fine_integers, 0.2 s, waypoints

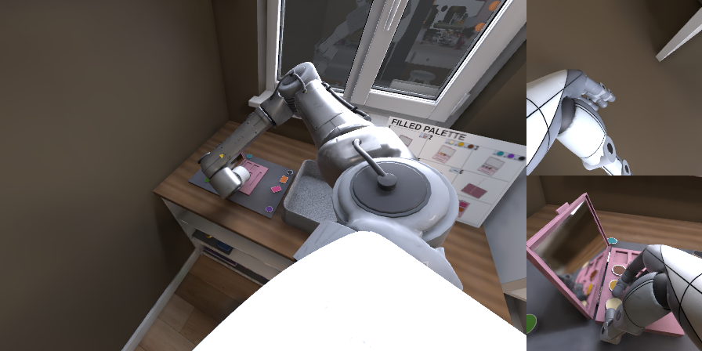R 574 -321 828, 47 6 -88, 13 -99 0, 9, tips 17 33 122, 19 68 124, 7 48 72, -11 45 64. L 451 426 1298, 89 -39 -23, -35 -92 18, 104, tips 9 10 133, 25 -112 135, 6 -113 135, -11 -113 131. Base. Head -44 48. Camera 111 -53 1450, 48 -46 -75, -69 -72 0
57406,-32081,82795,-30124,-1936,-7522,885,1674,3272,12214,1855,6770,12398,709,4784,7206,-1107,4485,6376,45075,42619,129827,21985,-2452,16693,10370,877,987,13310,2491,-11248,13484,648,-11253,13532,-1138,-11327,13128,0,0,0,-7659,8433

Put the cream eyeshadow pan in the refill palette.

57433,-32091,82927,-30123,-1937,-7520,935,1674,3172,12216,1852,6770,12397,710,4792,7207,-1105,4436,6423,45080,42620,129820,21983,-2460,16705,10370,877,986,13311,2492,-11249,13484,648,-11251,13532,-1140,-11326,13128,-1,1,4,-7648,8430
